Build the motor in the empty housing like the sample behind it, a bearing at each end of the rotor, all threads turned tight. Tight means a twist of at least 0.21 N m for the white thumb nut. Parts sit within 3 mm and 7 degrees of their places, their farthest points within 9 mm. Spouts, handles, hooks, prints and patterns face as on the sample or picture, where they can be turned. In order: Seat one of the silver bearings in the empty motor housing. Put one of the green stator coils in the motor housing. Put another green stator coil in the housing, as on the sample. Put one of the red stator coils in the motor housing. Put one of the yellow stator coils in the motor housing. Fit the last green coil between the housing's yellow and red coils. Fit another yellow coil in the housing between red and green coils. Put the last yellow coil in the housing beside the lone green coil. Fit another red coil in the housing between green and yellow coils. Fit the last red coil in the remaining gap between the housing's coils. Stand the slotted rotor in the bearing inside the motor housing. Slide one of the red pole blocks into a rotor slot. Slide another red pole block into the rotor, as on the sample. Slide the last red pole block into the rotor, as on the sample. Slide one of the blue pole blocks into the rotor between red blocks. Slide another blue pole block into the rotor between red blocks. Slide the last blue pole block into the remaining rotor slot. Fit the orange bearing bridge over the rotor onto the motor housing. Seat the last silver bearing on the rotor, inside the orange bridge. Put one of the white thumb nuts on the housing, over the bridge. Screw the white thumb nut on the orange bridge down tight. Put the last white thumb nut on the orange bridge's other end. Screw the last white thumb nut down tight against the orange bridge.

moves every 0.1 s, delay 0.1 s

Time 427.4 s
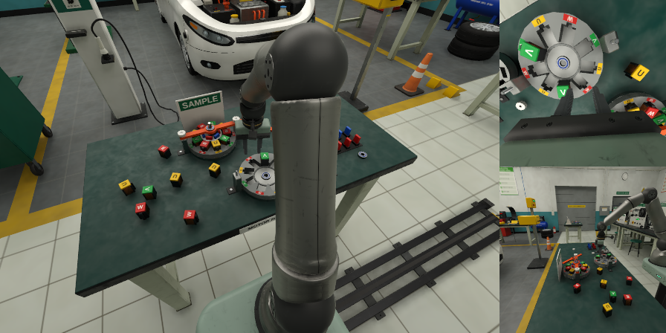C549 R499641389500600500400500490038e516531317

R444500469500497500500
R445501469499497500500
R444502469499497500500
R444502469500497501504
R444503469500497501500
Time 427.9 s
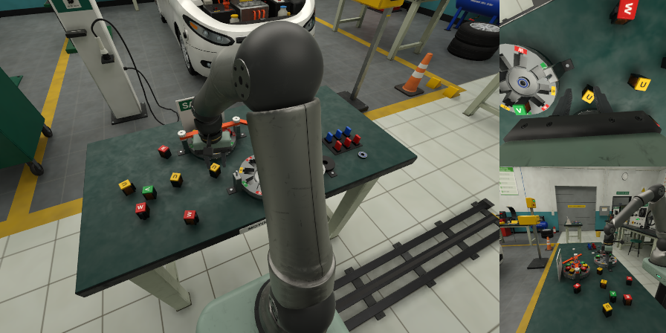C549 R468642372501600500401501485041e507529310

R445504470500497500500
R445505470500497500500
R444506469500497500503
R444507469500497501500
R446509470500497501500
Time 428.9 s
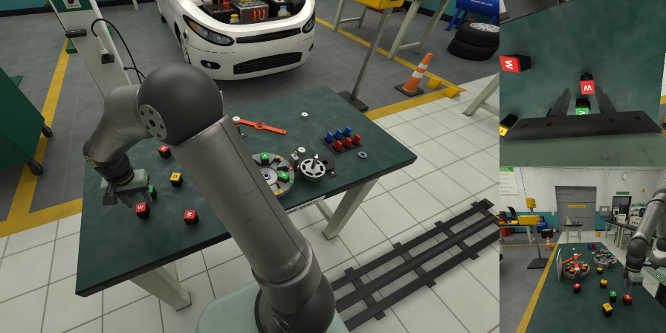C549 R413651340501600500403501475048e479539308

hold
hold
hold
R501507500
R501515500
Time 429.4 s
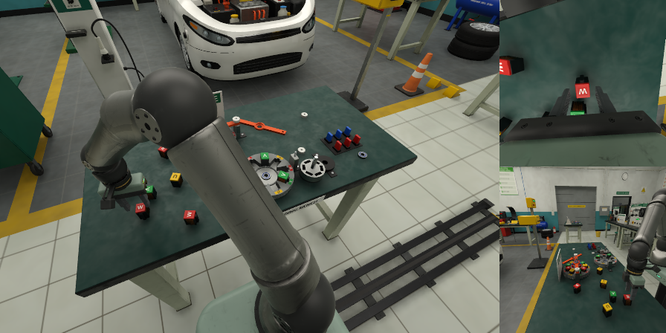C549 R411653340500600500403500474048e477540308

R500517501
R500515501
R500510500
R500504500500500500460
R500501500500500500460
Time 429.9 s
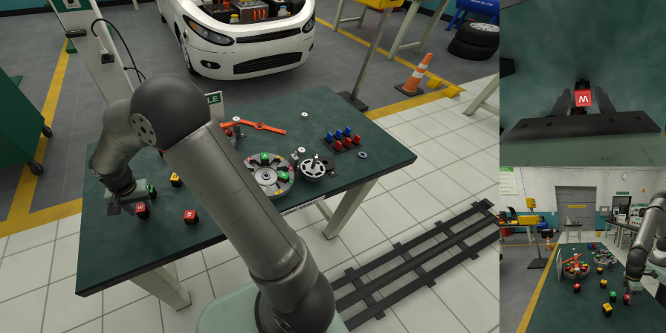C549 R411660340500600500403500474048e474543310

R500501500500500500460
R500500500500500500490
R500499500500500500490
R501493500500500500490
R503484501
R510470502500502500500
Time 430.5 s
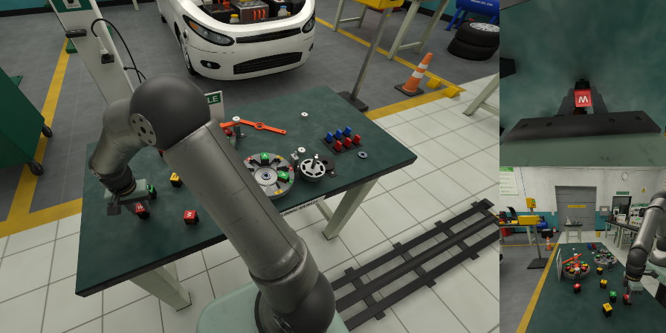C549 R412659340500600500403500474029e475543310

R520459505500503500500
R534457508500505500500
R544461510500507500500
R551468511500508500500
R555474512500509499500
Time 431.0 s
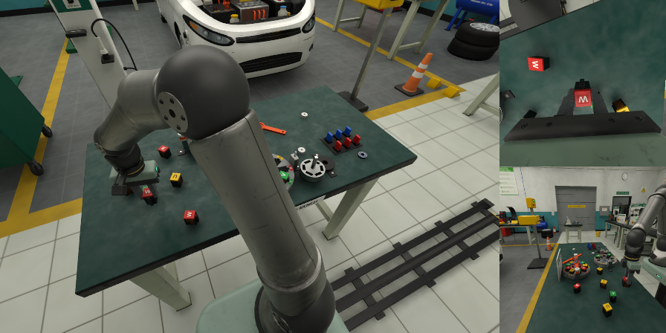C549 R426640343499600500402500482029e490531303

R558481513500509499500
R559485514500509500500
R560489514500510500500
R560492514500510499500
R560496513500509499500
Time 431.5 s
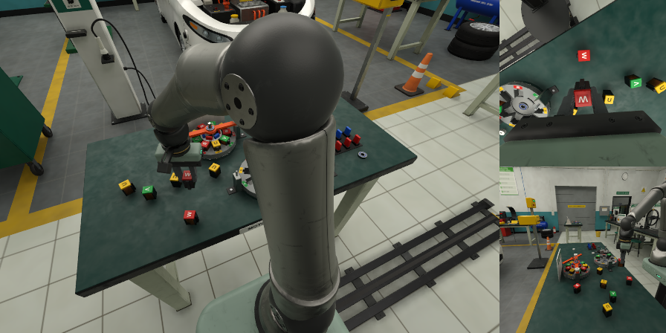C549 R457630350499600500400499499029e508523292

R560499514500509500500
R560503514500509500500
R559508514500510500500
R557515513500509499500
R554521512500508499500
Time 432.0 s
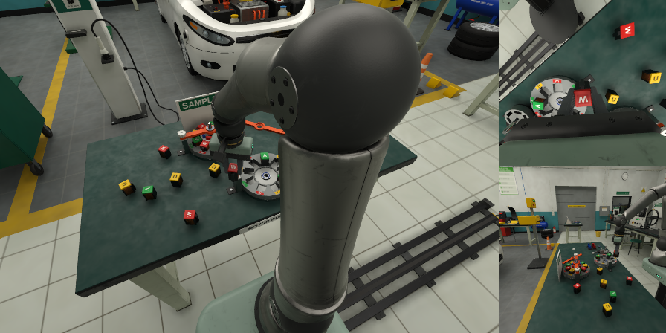C549 R491631358499600500402499518029e517520288

R542529509500507500500
R528534506500505500500
R514529504
R504519501
R500509499
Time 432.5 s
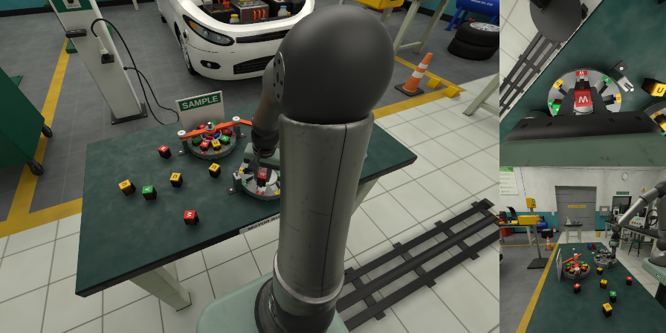C549 R511646363500600500404500528029e518523299

hold
hold
hold
R499504500
R499510500
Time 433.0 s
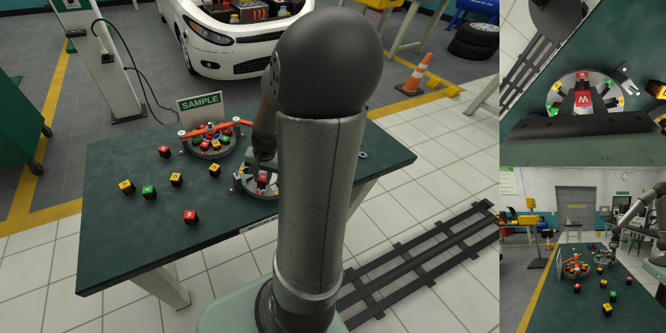C549 R511649363500600500404500528029e517524301

R500513500
R500513500
R500514500
R500513499
R500508499
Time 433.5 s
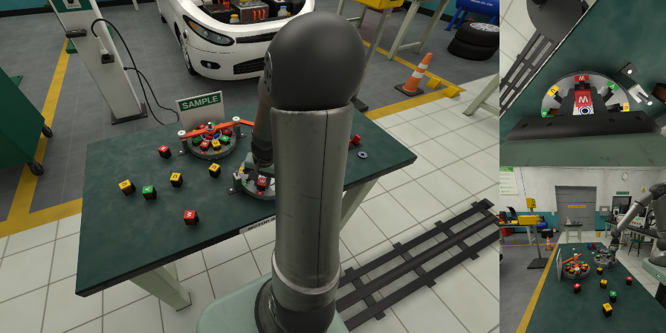C549 R510656363500600500404500528029e516526306

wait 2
R500502499
R500501499500500500510
R500500499500500500507
R500500500
hold
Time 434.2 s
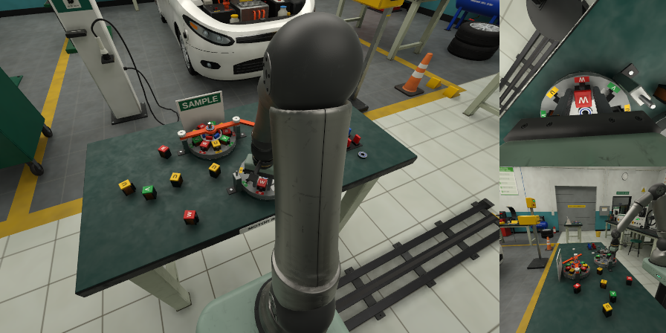C549 R510656362500600500404500528036e516526307

R499498500
R499491500
R499482500
R497468501
R490457502
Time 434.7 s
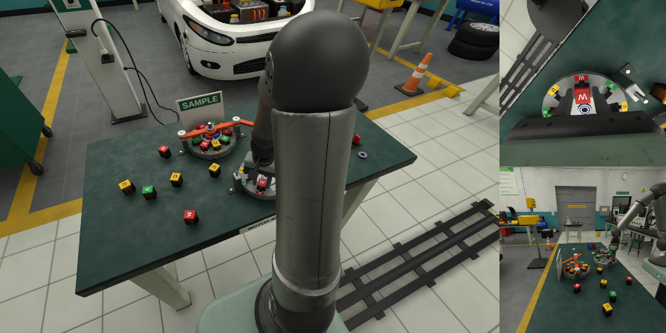C549 R510652362500600500404500528036e517525304

R472457504500498500500
R454464507500496500504
R442475509499496500500
R437484510499496500500
R435493511500496500503
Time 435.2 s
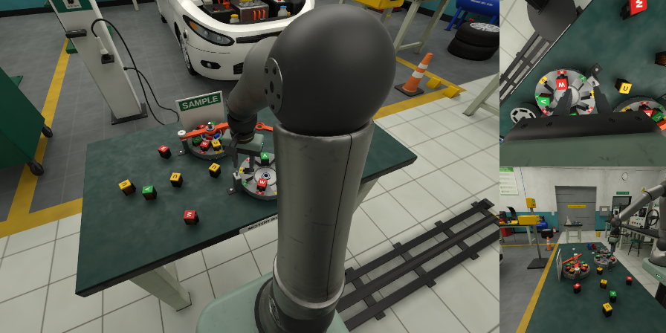C549 R492632365500600500403500524040e515522294

R435498510500496500505
R435505510500496500500e476514526
R435511510500495501500
R438518510500496501500
R441526509501496501500
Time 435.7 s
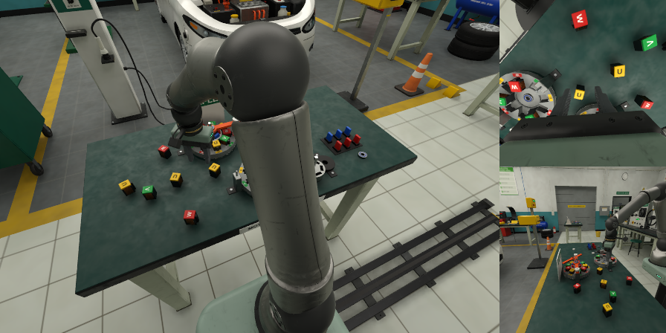C549 R456632371500600499401501516045e501529307

R451535508501496500500
R464539506500497500503
R480534504500499501500
R493524501
R499511500
